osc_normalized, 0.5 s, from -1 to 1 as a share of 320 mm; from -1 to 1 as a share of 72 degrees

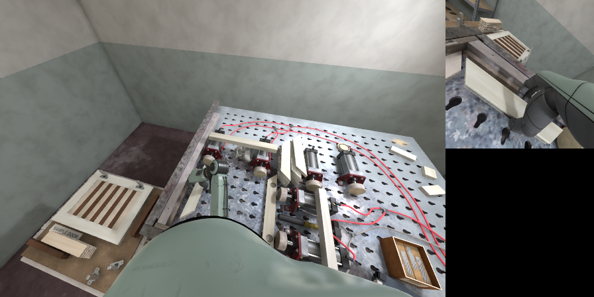R 507 15 852, 0 0 -100, 51 86 0, 48, tips 20 23 148, 31 90 150, 8 90 150, -14 51 67. Base. Head -15 50. Camera 105 -20 1655, 62 -17 -77, -26 -97 0

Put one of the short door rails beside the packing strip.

[0.001, -0.003, -0.096, 0.000, 0.000, 0.000, 0.43, -0.001, -0.019, 0.009, 0.001, 0.009, 0.003, -0.001, 0.009, 0.004, 0.000, 0.000, 0.000, 0.000, 0.000, 0.000, 0.000, 0.000]
